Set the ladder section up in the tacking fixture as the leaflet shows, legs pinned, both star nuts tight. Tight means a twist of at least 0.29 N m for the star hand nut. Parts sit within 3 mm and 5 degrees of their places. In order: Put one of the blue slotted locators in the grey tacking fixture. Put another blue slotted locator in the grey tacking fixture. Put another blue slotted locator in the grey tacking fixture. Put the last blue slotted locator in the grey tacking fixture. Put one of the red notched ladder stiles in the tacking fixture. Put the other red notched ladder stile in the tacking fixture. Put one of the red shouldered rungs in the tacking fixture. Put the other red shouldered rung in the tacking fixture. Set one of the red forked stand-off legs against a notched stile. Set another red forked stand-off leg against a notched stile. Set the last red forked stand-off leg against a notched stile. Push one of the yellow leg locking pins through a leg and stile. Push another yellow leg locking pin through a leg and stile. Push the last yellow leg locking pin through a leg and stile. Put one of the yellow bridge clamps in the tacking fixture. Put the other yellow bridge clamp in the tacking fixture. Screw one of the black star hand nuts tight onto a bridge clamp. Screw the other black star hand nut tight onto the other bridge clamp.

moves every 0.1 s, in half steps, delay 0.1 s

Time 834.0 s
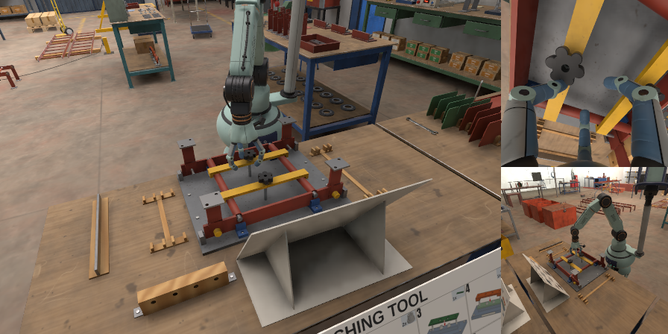C535 R491640456501600500526500404065t500463646i536521647m464522646e502518519

R524502537500492500500t500491501
R530500529500492500500
R536500517500492500500t500498500
R537500507502490499500t500501500
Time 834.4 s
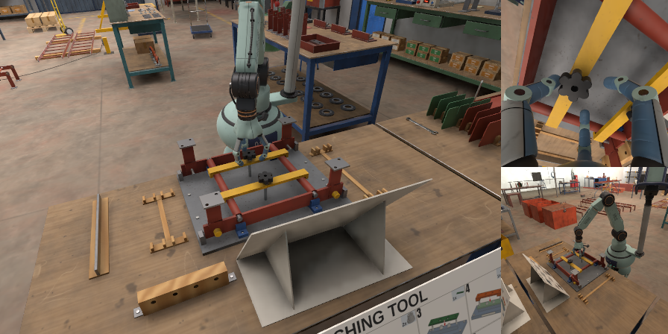C535 R496640463500600500534499406072t500451647i536521647m464522646e503515523

R538500494502490499500t500504500
R533500485500490500500t500506500
R527500476500490500500t500508499
R518500468499490498500t500510499
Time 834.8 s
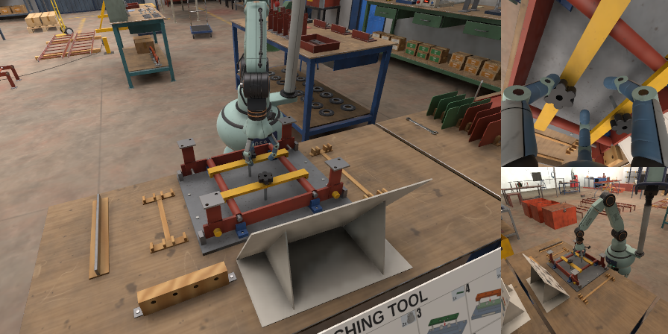C535 R504640461500600501542501409073t500450647i536521647m464522646e506516522

R507500463499490498500t500511499
R494500460498488501500t500513499
R480500462498486501500t500513498
R471502475500486500500
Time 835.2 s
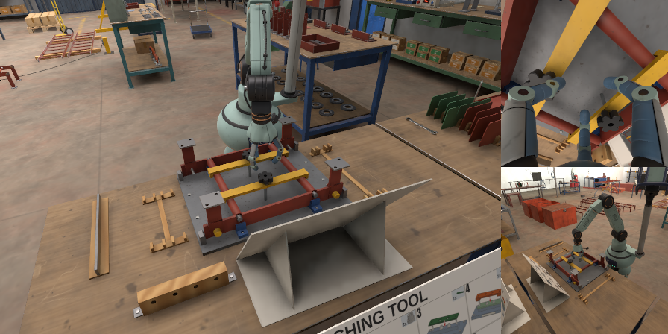C535 R505640455500600501547500412066t500461646i536521647m464522646e507518519

R470500487498488501500
R470500498498488501500t500498501
R471500508500488500500t500495501
R472502518500490500500t500492502
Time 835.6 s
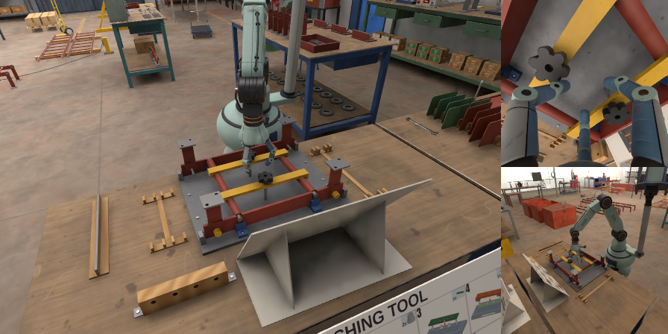C535 R498640453500600500555500417062t500467645i536521647m464522646e504519517

R479502528500490500500t500491502
R489502536500490500500t500490502
R500502539500490500500t500490502
R511502543500492500500t500491501
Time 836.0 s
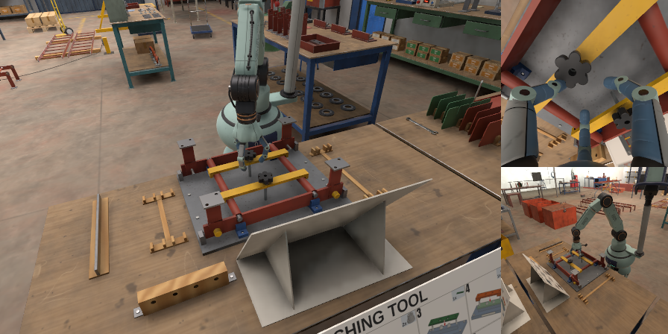C535 R494640458500600500561500421066t500460646i536521647m464522646e503517520

R522502536502492499500
R528500528502490499500
R533500516500490500500
R535500507500492500500t500502500
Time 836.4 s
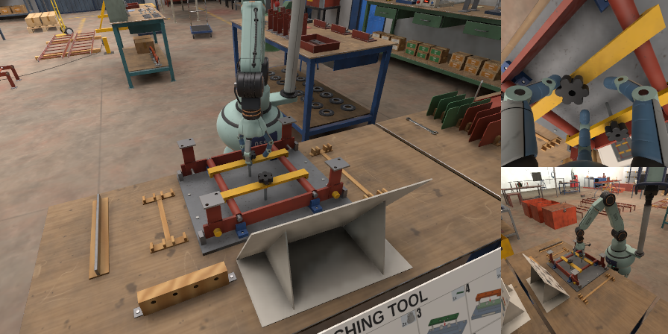C535 R499640465500600500567500426072t500452647i536521647m464522646e505515525

R536500497500492500500t500504500
R534500487500490500500t500506500
R527500476499490498500t500508499
R518500468499490498500t500511499
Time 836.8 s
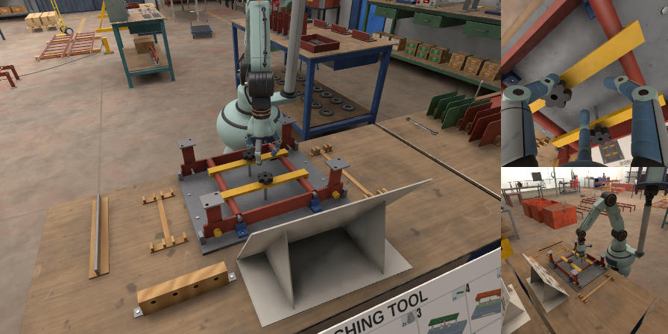C535 R506640465500600501572500431074t500449647i536521647m464522646e507515525

R506500459498488501500t500513499
R492500455498486501500t500513498
R480502464499484498500t500506499
R473502476499486498500t500501499
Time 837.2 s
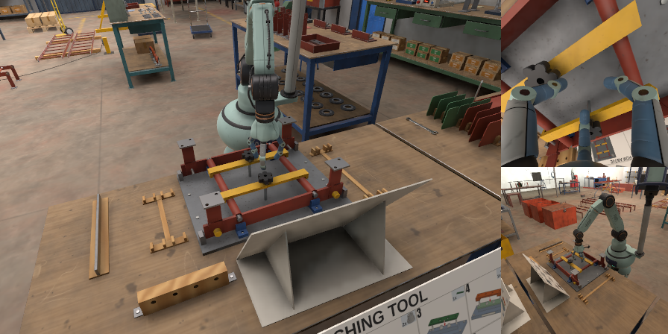C535 R508640457500600501577500436064t500464646i536521647m464522646e508517521

R470500489498488501500t500498500
R468500498498488501500t500495501
R469500508500488500500t500493502
R472500518500490500500t500492502
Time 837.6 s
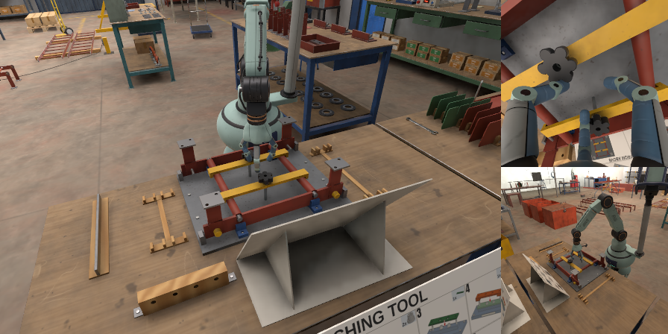C535 R501640456501600500583500444063t500465645i536521647m464522646e505518519

R479502528500490500500t500491502
R487502539500490500500t500491501
R499502542500492500500t500493501
R510500539500492500500t500495500
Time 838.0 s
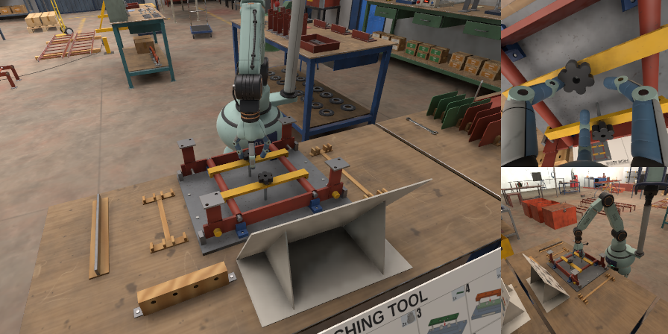C535 R497640462501600500587499451068t500457647i536521647m464522646e504516522

R519500534502490499500t500498500
R526500528502490499500
R532500518500490500500t500503500
R533500508500492500500t500504500
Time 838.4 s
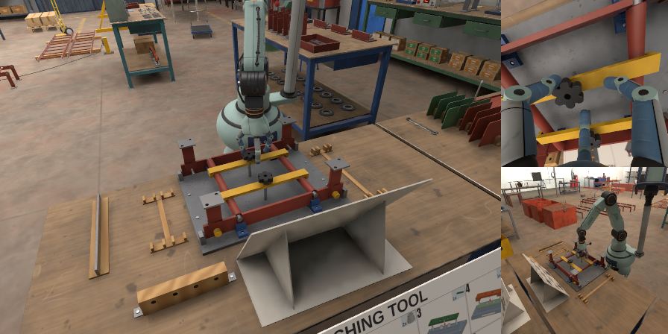C535 R502640468501600500591500457072t500452647i536521647m464522646e505514527

R532500498500492500500t500506500
R528500488500492500500t500508499
R522500482500492500500t500510499
R518500481t500512499
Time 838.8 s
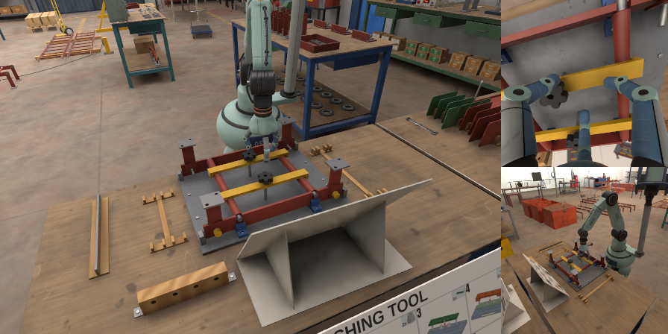C535 R508641469500600501593501463072t500452647i536521647m464522646e508514527

R517500485498494499500t500511499
R512502499t500510499
R502502516
R486500524t500505499
